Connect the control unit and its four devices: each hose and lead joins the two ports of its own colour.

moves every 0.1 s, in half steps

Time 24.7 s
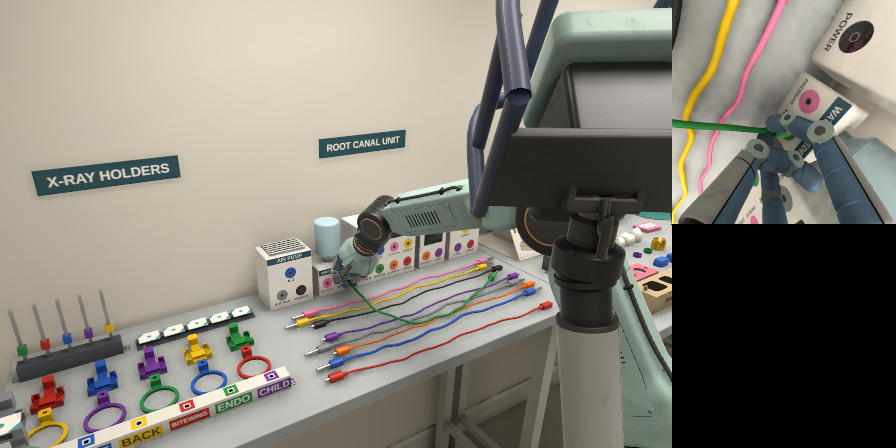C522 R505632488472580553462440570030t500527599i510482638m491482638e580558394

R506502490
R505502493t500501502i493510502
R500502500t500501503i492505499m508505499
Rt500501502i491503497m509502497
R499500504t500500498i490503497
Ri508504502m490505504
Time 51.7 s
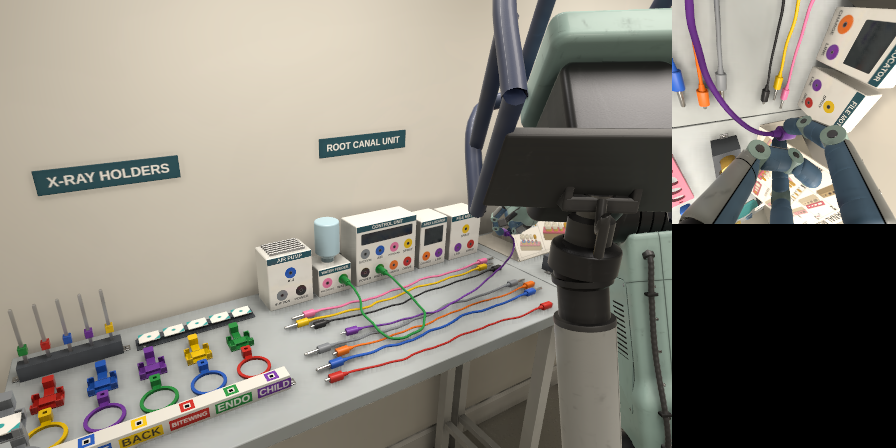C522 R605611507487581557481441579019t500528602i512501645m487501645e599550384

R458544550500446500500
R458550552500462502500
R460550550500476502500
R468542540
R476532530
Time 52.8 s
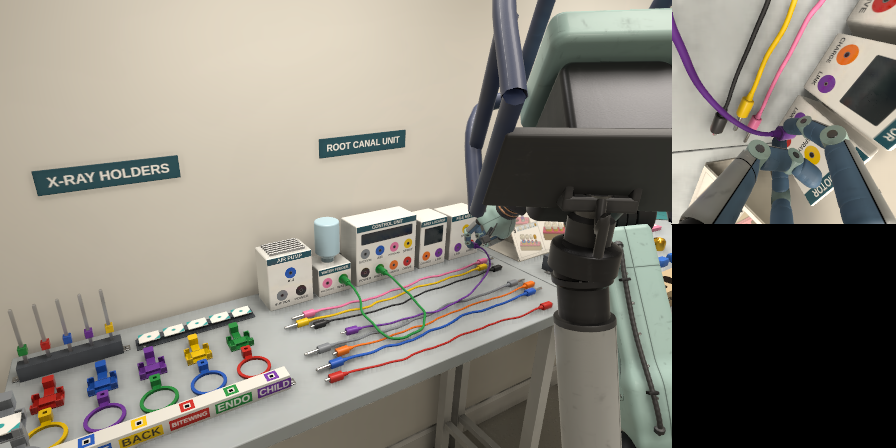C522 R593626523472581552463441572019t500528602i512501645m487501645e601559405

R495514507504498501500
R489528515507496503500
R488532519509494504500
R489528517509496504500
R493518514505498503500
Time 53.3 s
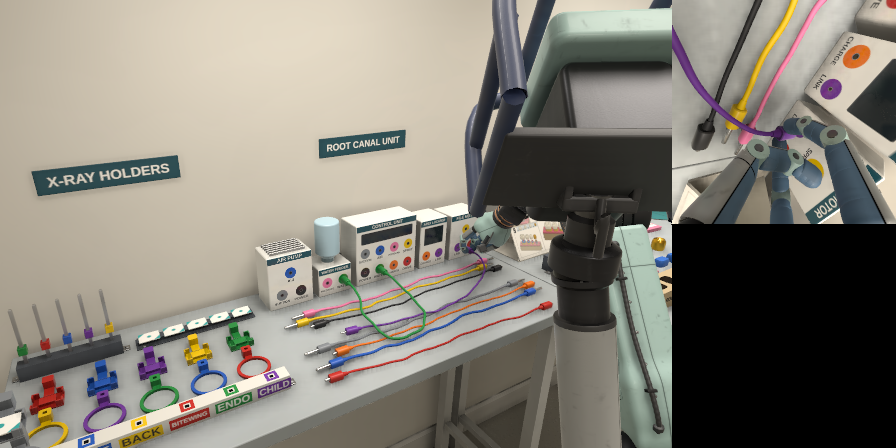C522 R591631526469577555462437567019t500528602i512501645m487501645e601561407

R494510510
hold
R498502502
hold
hold
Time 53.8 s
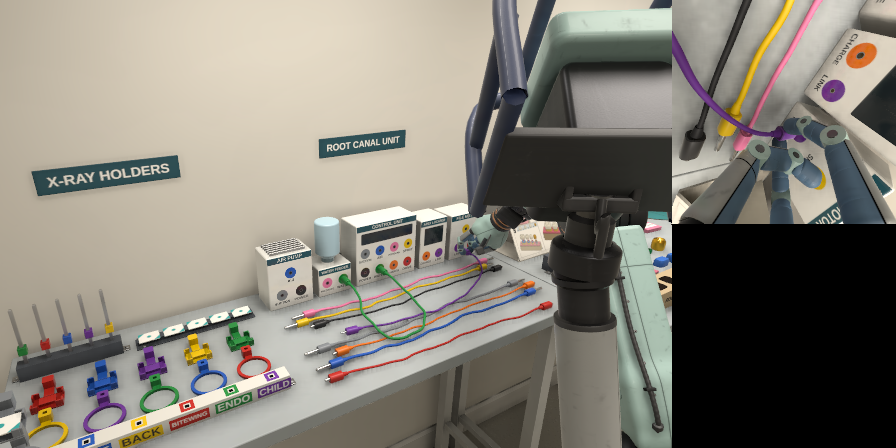C522 R590633528468576556462436566019t500528602i512501645m487501645e601562409

hold
R500500502
R501500504
R499500506
R497500507
R495500505
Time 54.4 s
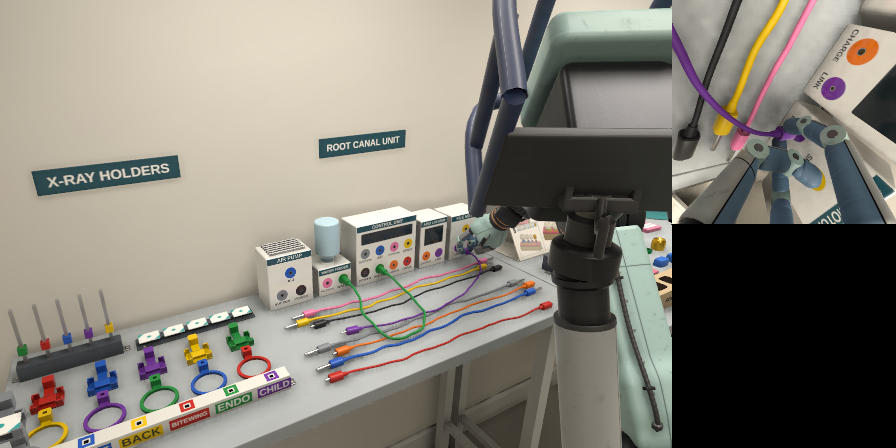C522 R590633529468576556462436566019t500528602i512501645m487501645e601562410

R495500505
R494500508
R494500510
R496500509
R495502507
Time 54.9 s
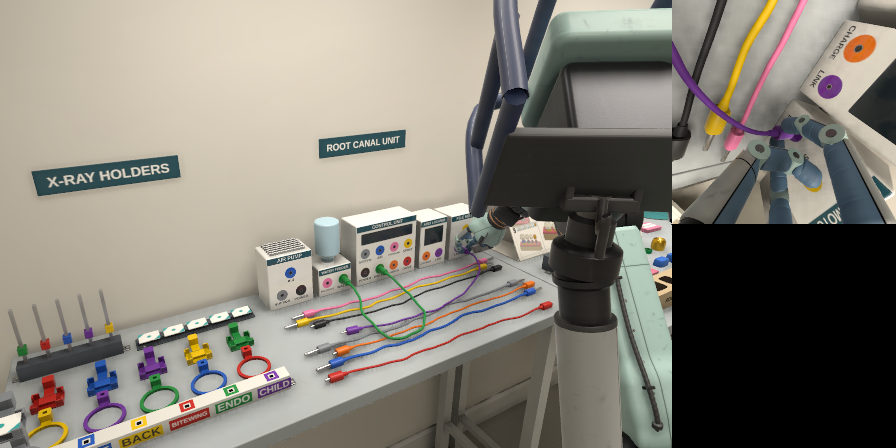C522 R589633530468576556462436566020t500528602i512498644m487498644e601563411

hold
hold
hold
R496502509
R492502512502500498500
R490504512507500486500
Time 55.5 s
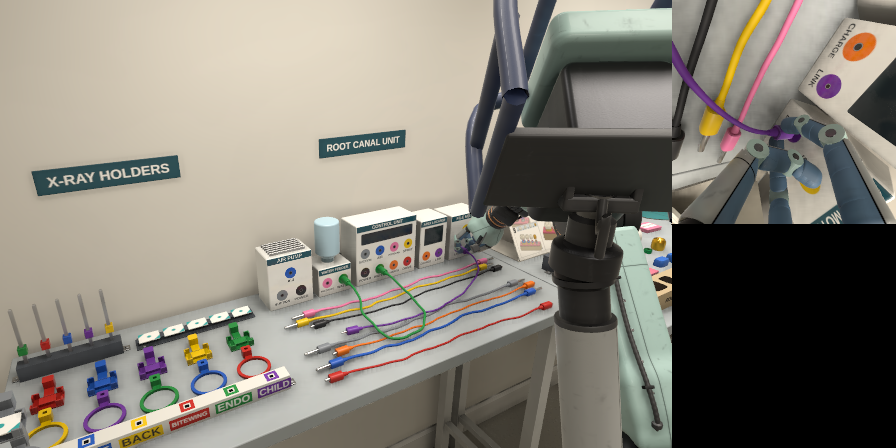C522 R589633531469577556462436566020t500528602i512497643m487497644e601564412

R490502512515500474500
R487502515519500467500
R489504515518500469500
R489502517505500493500
R492502520490500521500
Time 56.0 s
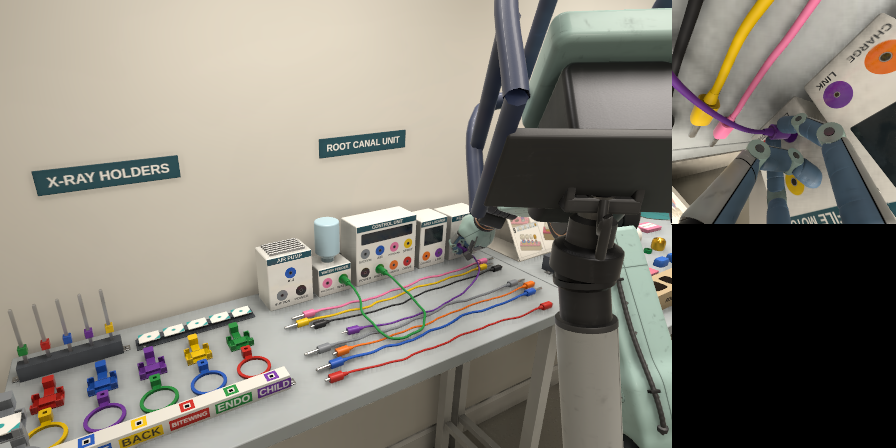C522 R587632533484575564449438559022t500528602i512493641m487492642e597562409

R495504522483500533500
R496504517483500535500
R496506517481500535500
R494506518484498530500
R491506516497498507500
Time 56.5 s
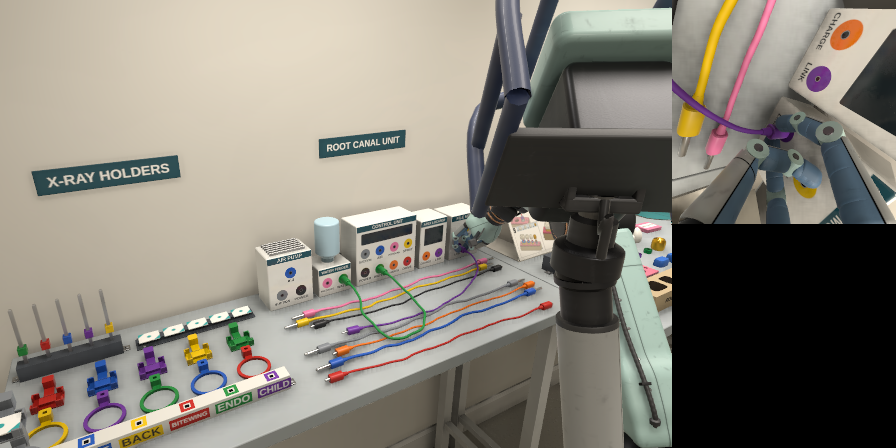C522 R587632535464576553466436569023t500528602i513491641m488491641e602568417

R489506513511500485500
R492506502511500483500
R499506494
R501506496
hold
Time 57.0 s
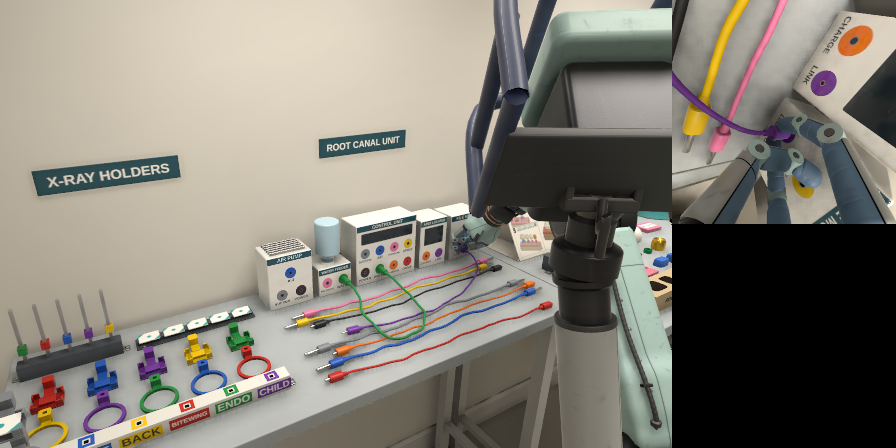C522 R587632533468577556462436566021t500528602i512495642m487494643e601565414

hold
hold
Ri509506499m491506499
hold
Ri510505499m491505499
Ri512508501m490508500
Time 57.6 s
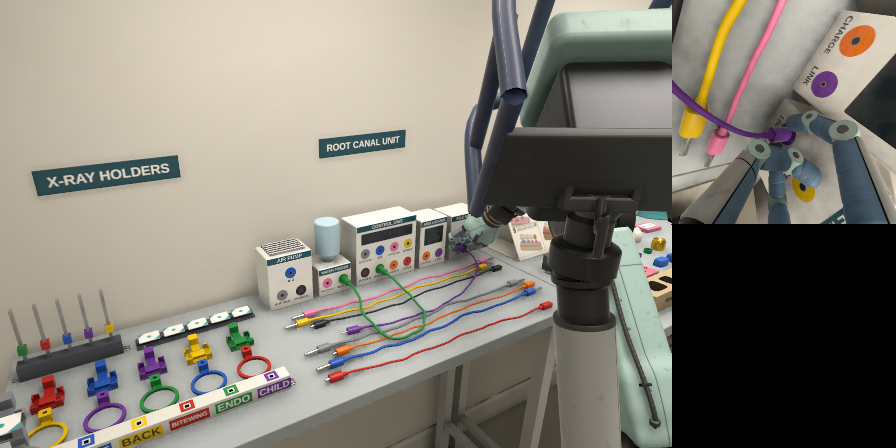C522 R587633534468577556462436566030t500528602i520501641m479499641e601565414

Rt500500499i504507503m496509503
Ri500505504m499514506
Ri495503504m507514505
Ri491504503m510514504
Rt500500501i491505503m510515504
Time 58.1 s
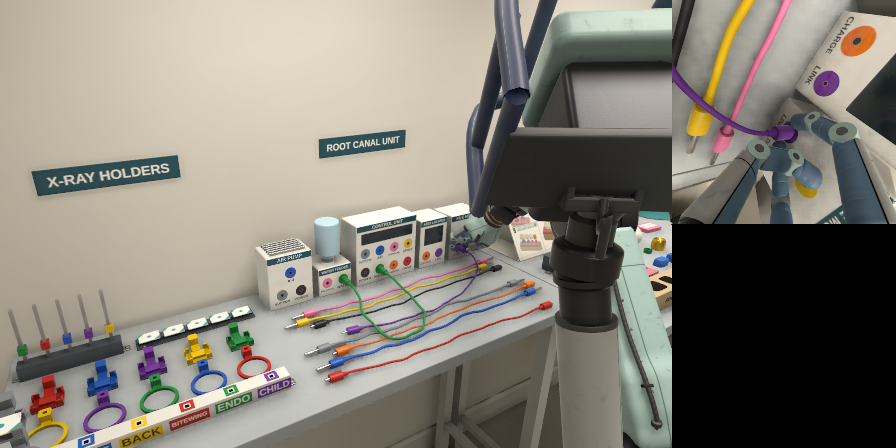C522 R588633533468577556462436567030t500528601i521505646m481504644e601565413

Ri493507502m507516503
Ri498507501m501516503
Ri503508499m494516501
R493500506
R492488494502498500500
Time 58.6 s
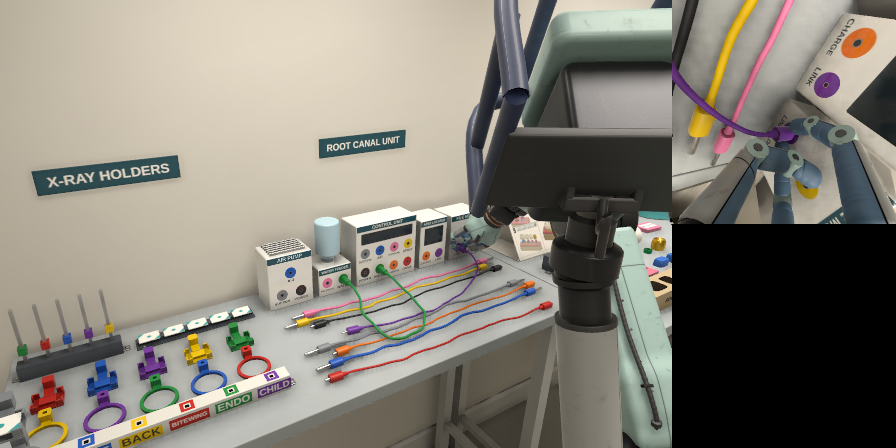C522 R588633533468577556462436567027t500528602i516508644m483507644e601565413

R489472480502494500500
R477466460500484500500i506496500m495496500
R465470444498472500500i504494500m494488499
R452474433500466500500i501496500m498488499
R442478423500462498500i498501501m503500501
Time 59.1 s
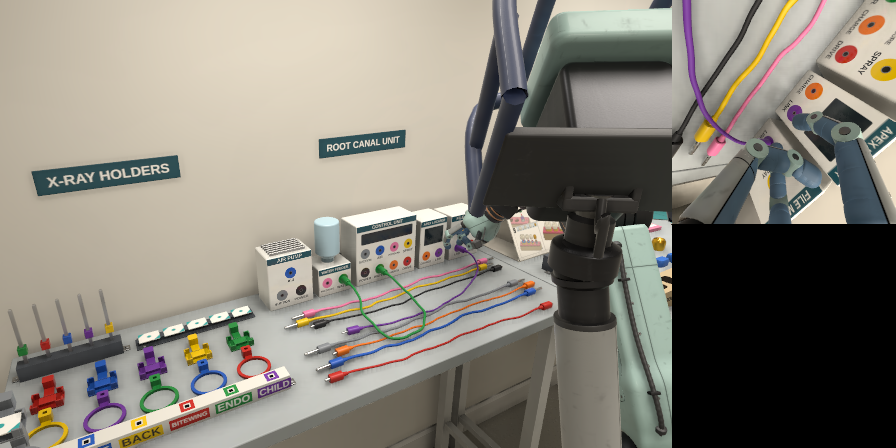C522 R578625519457576548449436557033t500528602i521507645m476502645e600559405

R435484420498460498500i497503501m505506502
R435490422498462498500m504506501
R433492423498462500500m503504500
R429492422498460500500m501502500
R430496426498462498500
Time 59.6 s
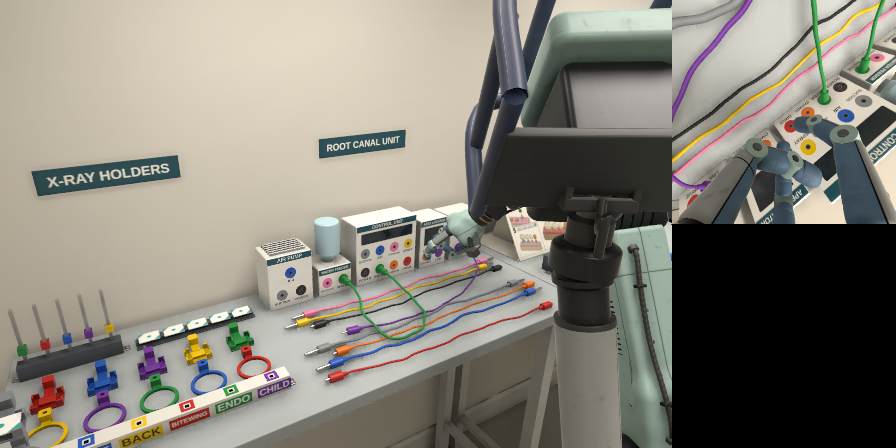C522 R559622497444578530431437535031t500528602i519510646m482510646e597554394

R430498426498464498500
R429498428498464498500
R429500428498462498500
R426502426498462500500
R426504426498462500500
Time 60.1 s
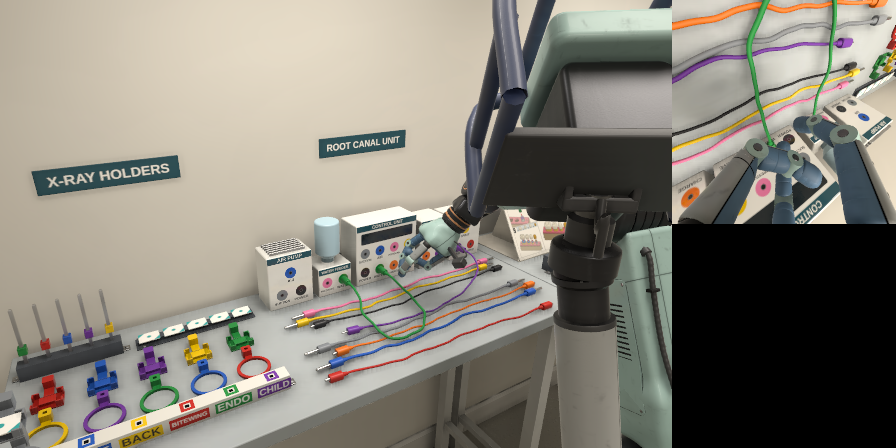C522 R538623477439579509422438510031t500528602i519510646m482510646e595552389

R427504428500462498500
R425504429500462498500
R424506427500462500500
R427510428498462500500
R432514435498466500500
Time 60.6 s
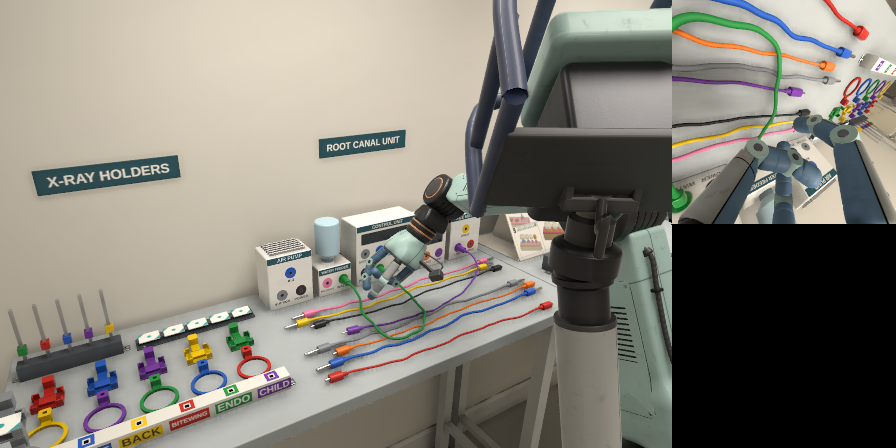C522 R518625457441579487422439483031t500528602i519510646m482510646e592553388

R443516447500470500500
R454518457500476500500
R467518471500486500500
R482516484500494500500
R492514492
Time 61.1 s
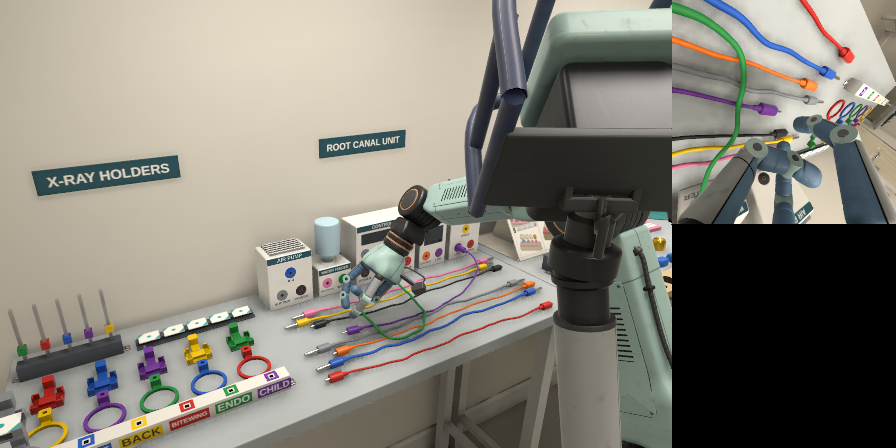C522 R508629448444580479426440471031t500528602i519510646m482510646e588554390

hold
R500504500
hold
hold
hold
hold
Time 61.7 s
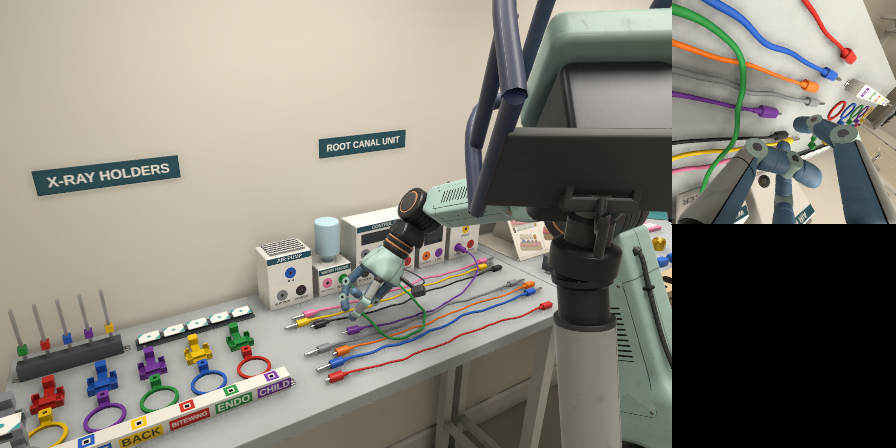C522 R508630448444580479426440471031t500528602i519510646m482510646e588554391

R507508505500498500500
R514518507
R514528507498498500500
R510534506
R505534503
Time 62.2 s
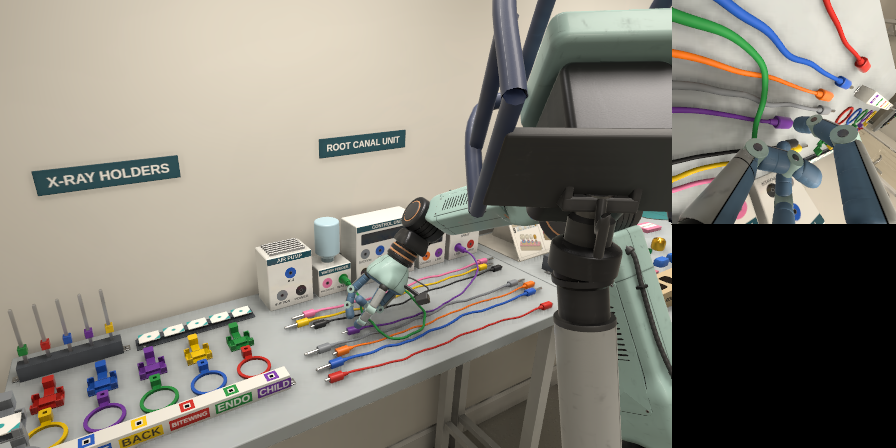C522 R511636449444579477426439471031t500528602i519510646m482510646e588555393

R502528500
R500518500
R500512502
R500506500
hold
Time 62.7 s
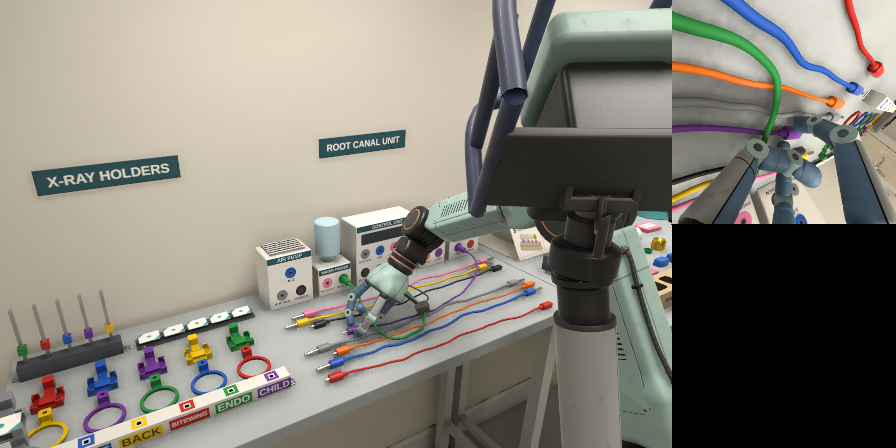C522 R511641449444579477426439471031t500528602i519510646m482510646e587556394

R500500500
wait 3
Ri491496500m509496500
Ri484492494m516492494
Ri483491493m517491493
Ri482490490m518490490
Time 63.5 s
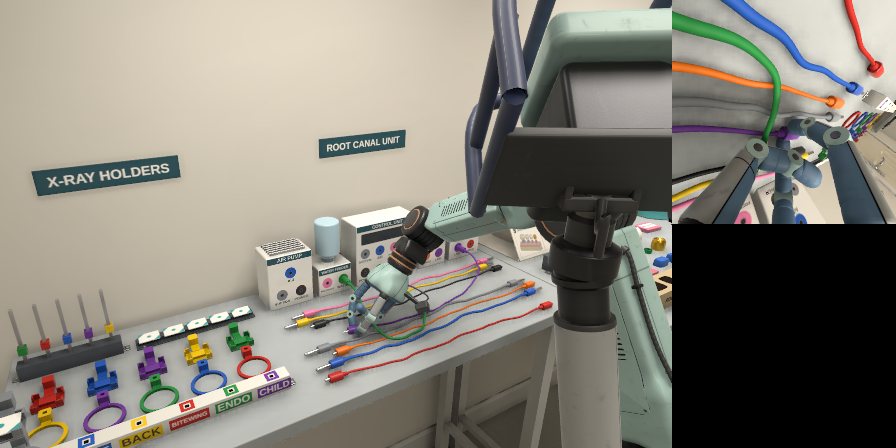C522 R511640449444579477426439471021t500528602i513505646m487505645e587556394

R500502500i480492488m520492488
hold
Ri480496489m519495489
Rm519496489
Rt500500499
hold
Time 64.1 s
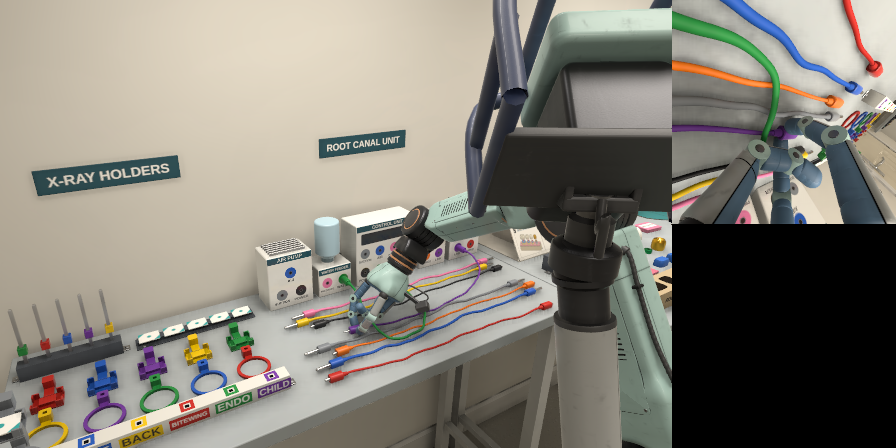C522 R511640449444579477426439471019t500528601i513502645m488502645e587556394

hold
hold
R503494497
R506480492
R513460487
R520446481
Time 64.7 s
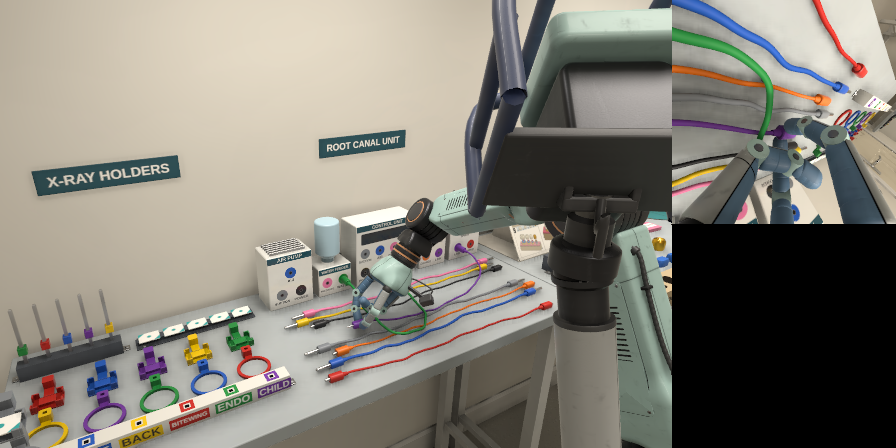C522 R512636448444579477426439471019t500528601i512502645m488502644e589554391

R531432475502506498500
R544420468502514498500
R558414465502522498500
R571412468501530496500
R576416473500534492500
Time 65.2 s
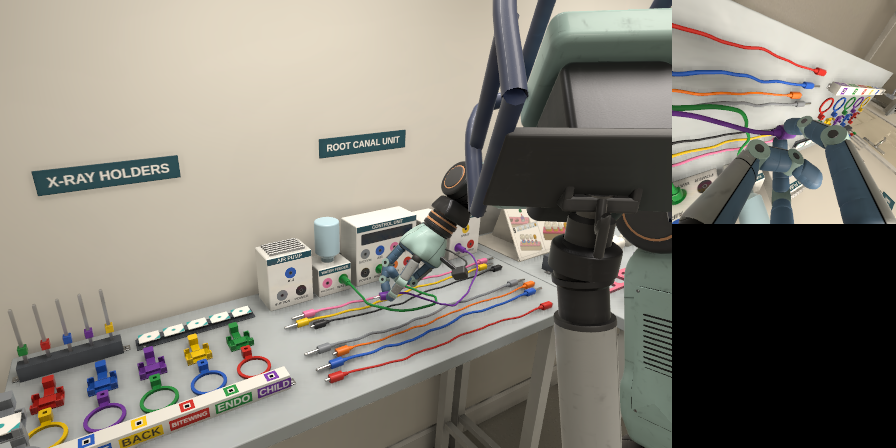C522 R528612439443581490420442485019t500528601i512502645m488501644e600547371

R580420480500538490500
R582430492499542488500
R587438503499546486500
R586448520498548484500
R581458533496548482500
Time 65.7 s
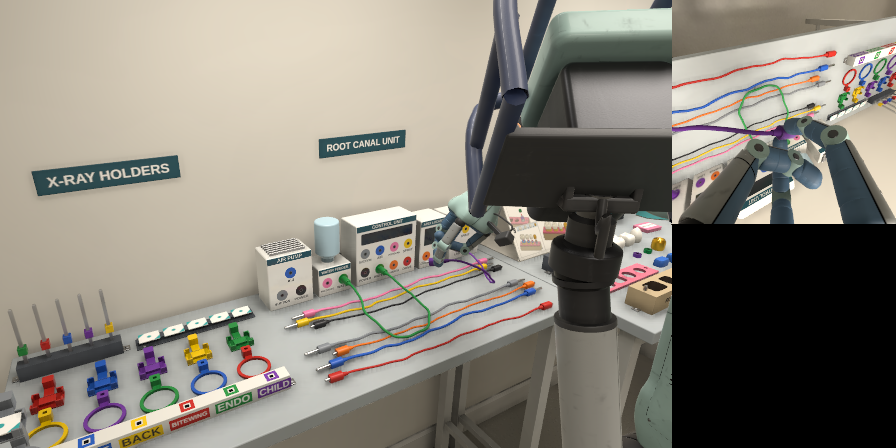C522 R551595440452587511415451520019t500528601i512502645m488501644e605546350

R574474549494548483500
R574484563494550483500
R567498577495548487500
R559510587495546489500
R550522595496542493500
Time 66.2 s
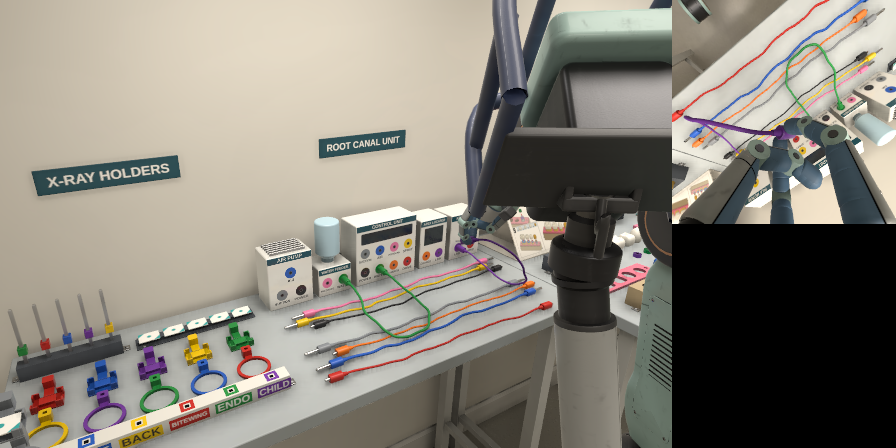C522 R569593459470593523427463558019t500528601i512502645m488501644e600546357

R543530599500540498500
R536540605504538501500
R527544603509532504500
R521550602512528510500
R517556605517526511500
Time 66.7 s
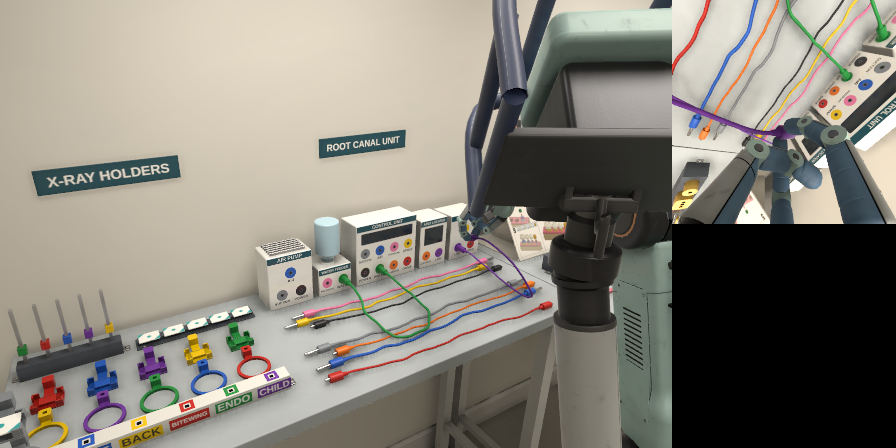C522 R578604486475590536450456575019t500528601i512502645m488501644e597548375

R513562606519522510500
R508564601521516512500
R502564590519508510500
R499562578514504507500
R495552561
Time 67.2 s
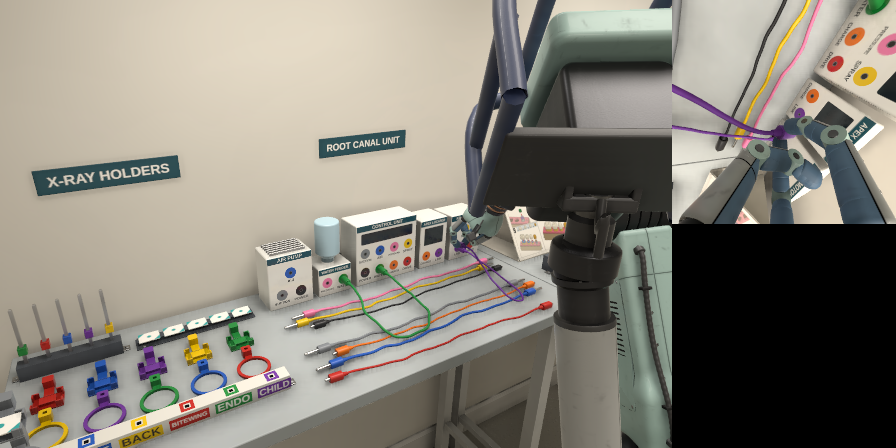C522 R580620510473582550462443573019t500528601i512502645m488501644e597553391

R493540543504500501500
R494528526504498501500
R497516513
R497508505
R498504502
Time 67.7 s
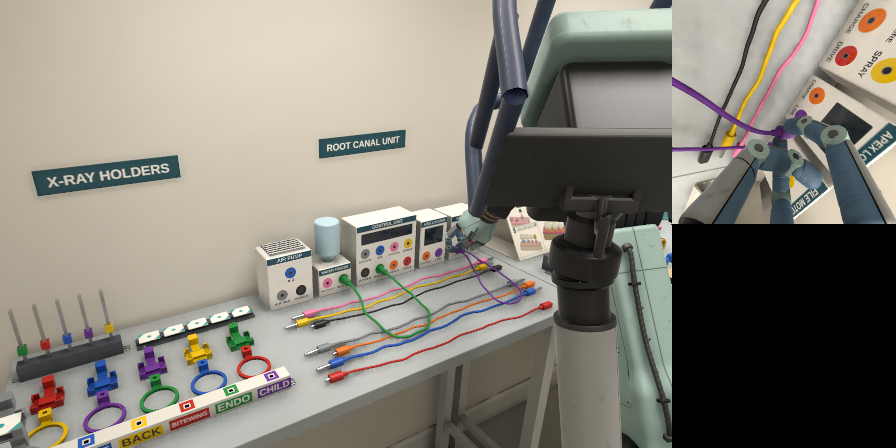C522 R579625515472581552462441571019t500528601i512502645m488501644e597556397

hold
hold
hold
R495510503502500502500
R491520506505498503500
R488526509510494506500
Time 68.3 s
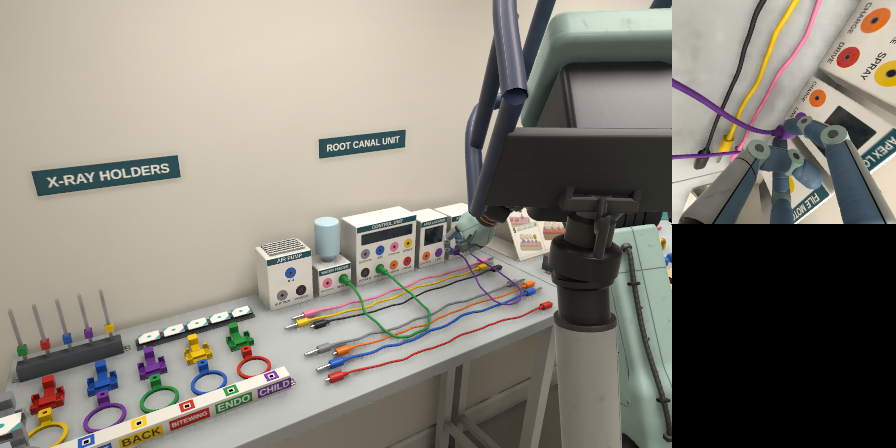C522 R578628516471580553462439570019t500528601i512502645m488501644e597556398

R489526513512492508500
R490522512512492506500
R494516510507494505500
R495510507505498503500
R497506507
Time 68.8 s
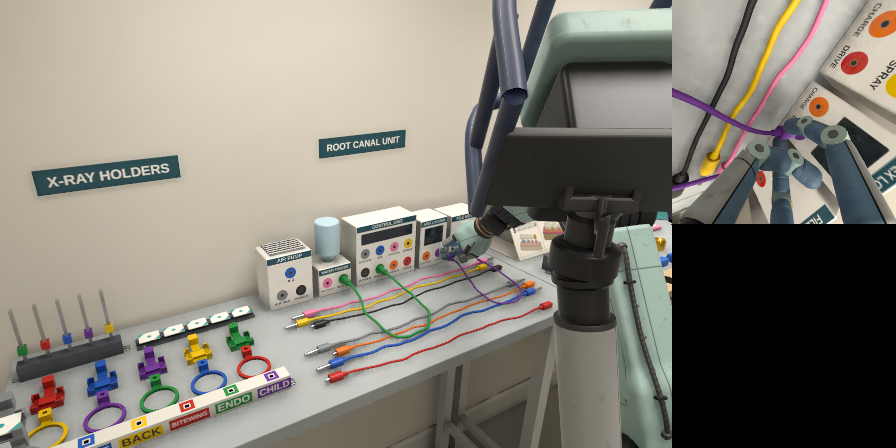C522 R576633519465574557461433563019t500528601i512502645m488501644e597557400

R497502503
R498500500
hold
hold
R498500502
R499502506
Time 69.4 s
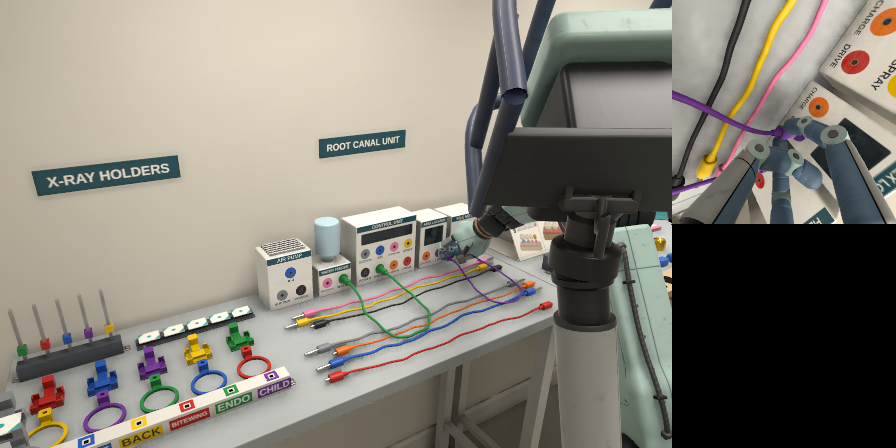C522 R575633519465573558461432562019t500528601i512502645m488501644e597557401

R497502507
R497500507
R495498507
R495498507
R495500507
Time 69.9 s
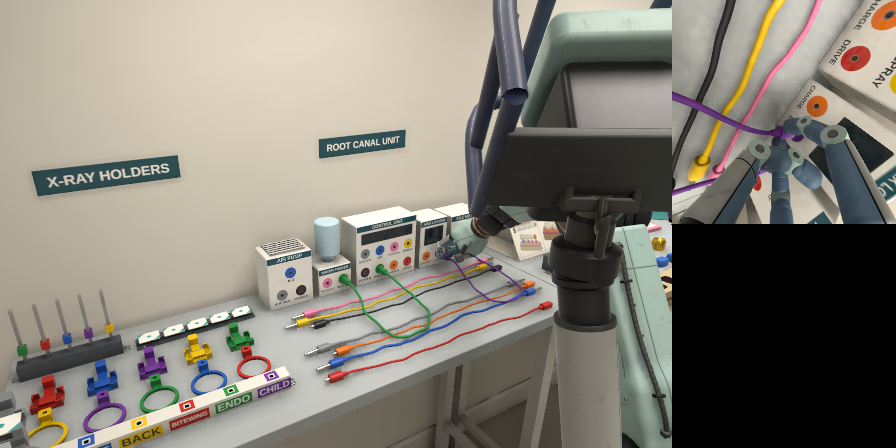C522 R575633521465574558461432563019t500528601i512501644m488500644e597558402

R494500510
hold
R497500507
hold
R497502505
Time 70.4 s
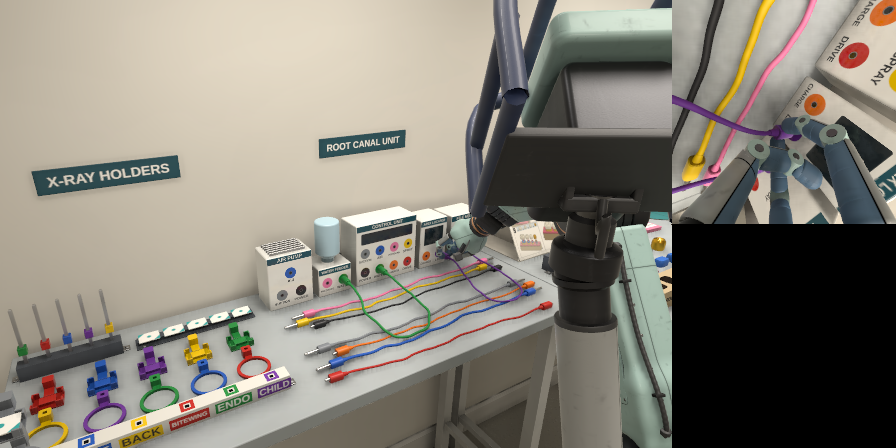C522 R574633522465573558461432563019t500528601i512499643m488498643e597559403

hold
hold
R495502505
R492502510500500498500
R490502512507500486500
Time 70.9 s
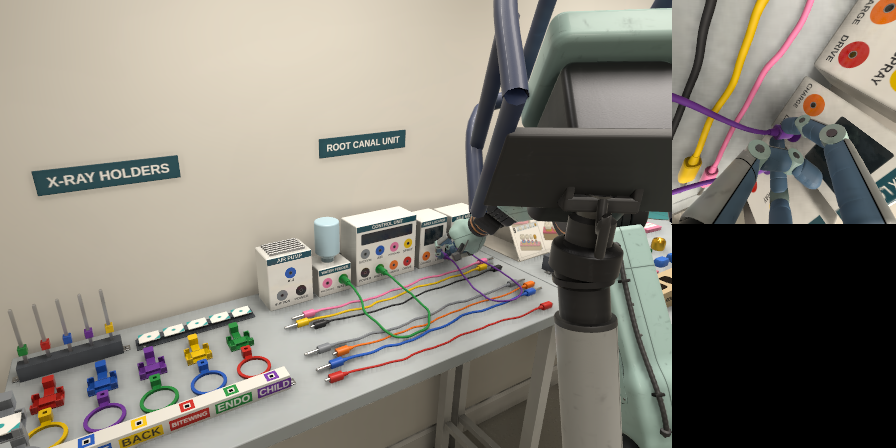C522 R573633523465574558461433563019t500528601i512498643m488497643e597559404

R489502513515500474500
R489502515519500467500
R489504517516500470500
R489502517503500495500
R490502521490500519500
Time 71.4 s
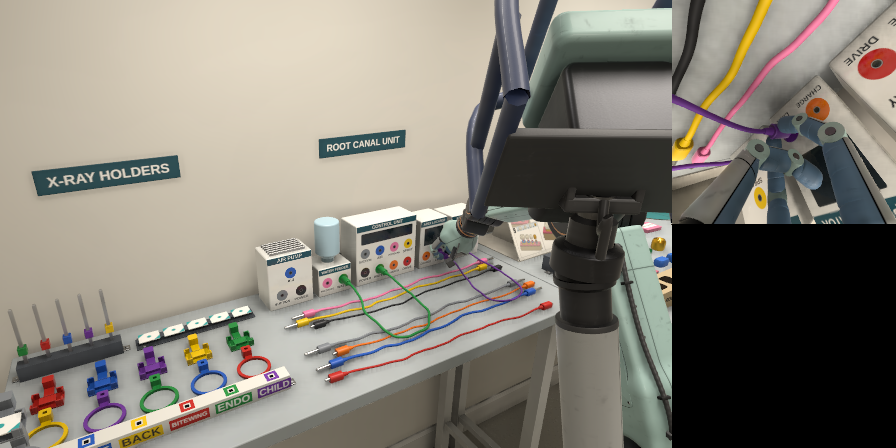C522 R572633524481573565446436555021t500528601i513494641m488493641e594558402

R493504522485500532500
R494506518483500535500
R494504518483500535500
R494506518484500530500
R491506516497500507500
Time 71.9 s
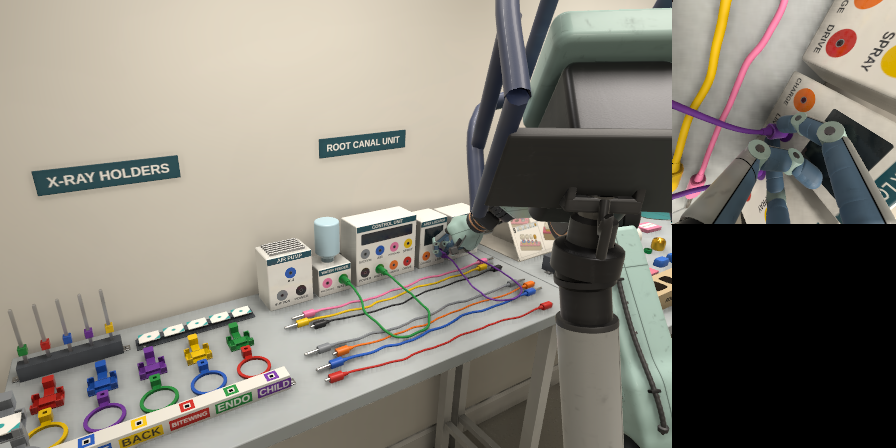C522 R572632526460573555466433565022t500528601i513492641m488491640e598562409

R490506512511498483500
R493506504511498485500
R499506496505500495500
R501506496
hold
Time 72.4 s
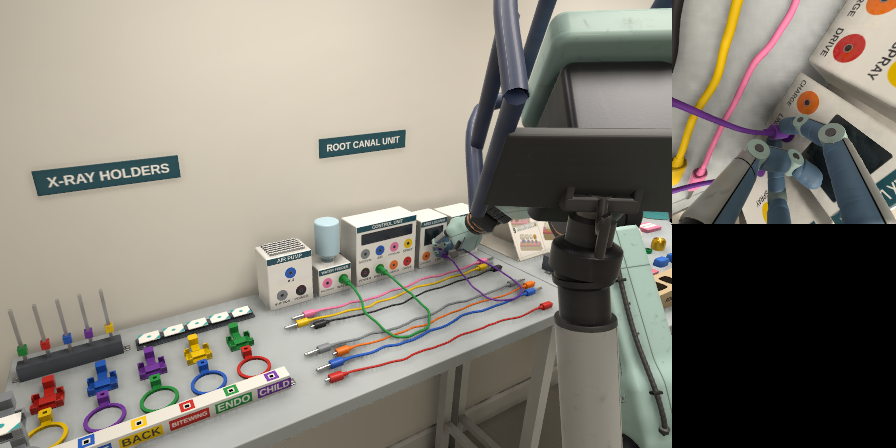C522 R572632525464574557461432563020t500528601i512496642m487494642e597560406

hold
hold
hold
Rt500501501i501504500m499504500
Rt500501500i509505499m491505499
Ri509506499m491506499
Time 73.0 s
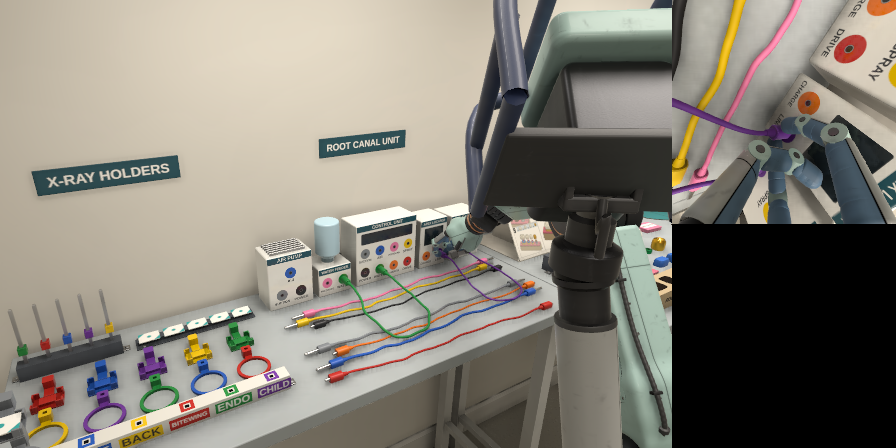C522 R572633525464574557461432563023t500528602i514499642m485497641e597560406

Rt500500499i510505498m490505498
Rt500499500i507507503m494508503
Rt500500501i502506504m496512506
Ri499504504m503515506
Rt500500501i497503504m506517505
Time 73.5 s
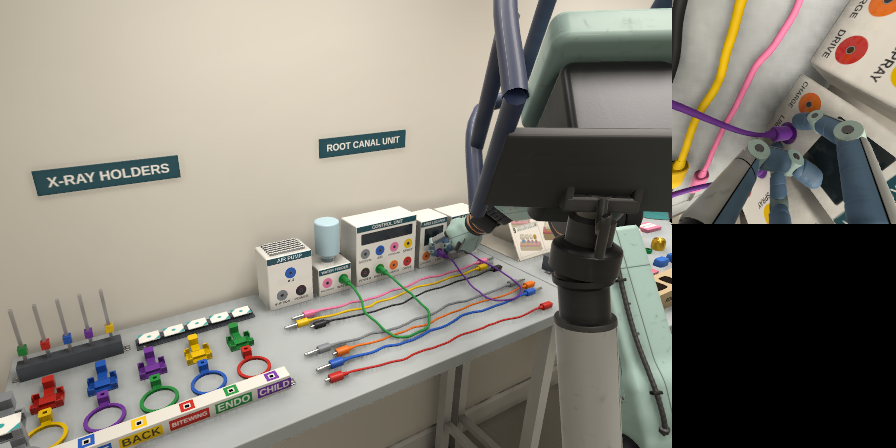C522 R572633525464574557462432563034t500529602i523506644m478503643e597560406

Ri495504503m506517504
Ri494505502m503519504
Ri494506501m499520505
Ri497506500m495522504
R495498507i501506499m492522504
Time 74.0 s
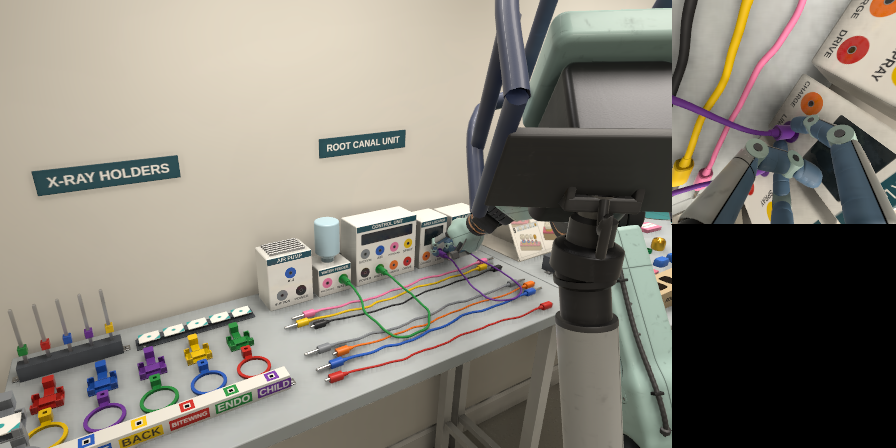C522 R573633525464574557462432563028t500528602i517507646m482505645e597560406

R500484498500502500500i505505497m490522503
R510470488500508500500
R523462474500522498500i504496500m495498499
R535466465498538498500i501495501m497487496
R544474457498552498500i499497502m503486497
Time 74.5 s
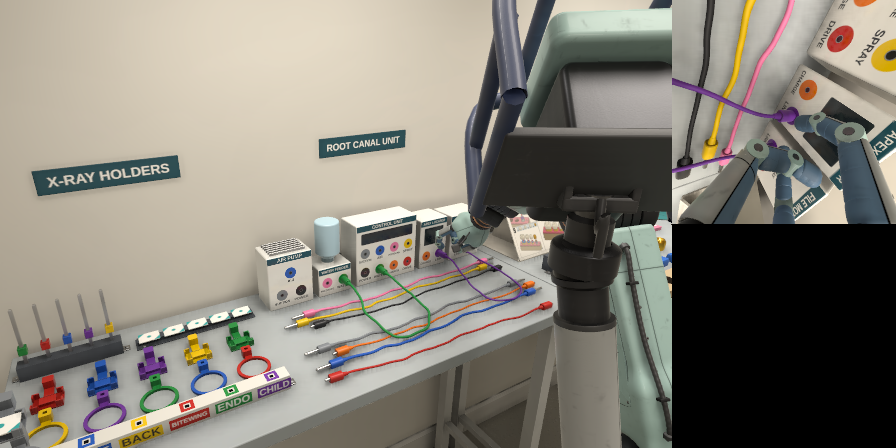C522 R577626519474574562473433569036t500528603i522509644m475509645e596555397

R553480453497560497500i497501502m505498500
R554484455495562497500m505505502
R554488459496564499500i498502501m504505502
R555494463498562498500
R557494463498564498500
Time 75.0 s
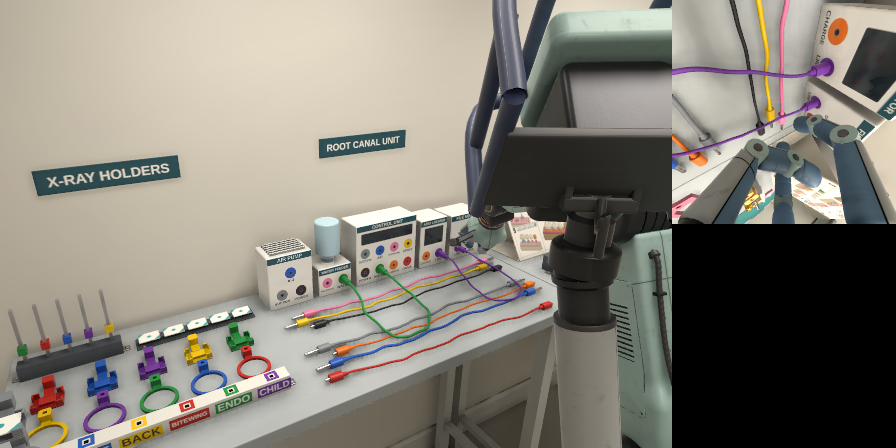C522 R590623509507576564510436576032t500528603i519510647m480510646e596551384

R558498465496566499500i499500500
R558502465496566501500
R556508467496564501500
R552510468496562501500
R547514473498558500500
